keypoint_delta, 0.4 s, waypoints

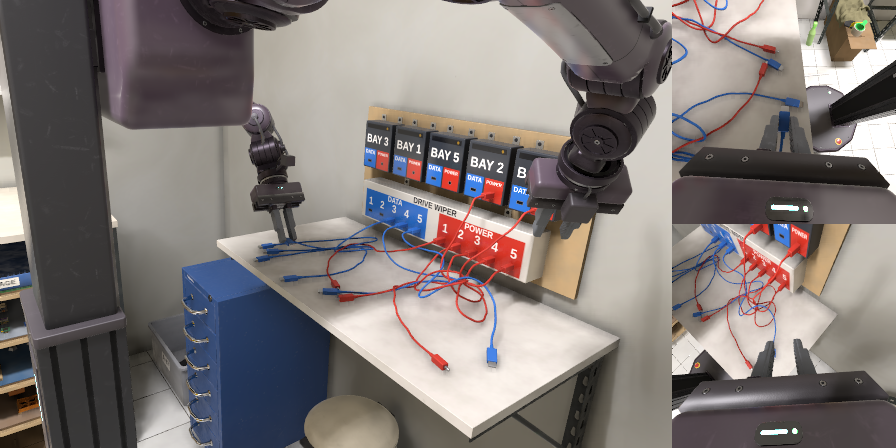R 319 212 664, 9 79 61, 99 0 -15, 27. L -90 376 1030, 30 79 -54, -87 -1 -49, 15. Base. Camera 453, 2 31 95, 100 -5 0

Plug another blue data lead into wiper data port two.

R500500500 L513494509568501545531501544 B500500500
